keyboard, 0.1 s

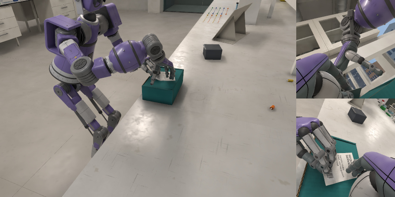R 51 471 883, -11 99 0, 70 8 71, 96, tips 16 -12 123, 21 106 124, 2 109 125, -12 107 121. L 25 473 946, 56 48 -67, -31 87 37, 0, tips 18 -43 123, 21 -54 125, 4 -50 124, -12 -48 120. Base. Camera 1479, -1 55 83, 100 2 0

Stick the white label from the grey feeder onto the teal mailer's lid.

R> a1 r6 s3 x1 middle 0 -2 0
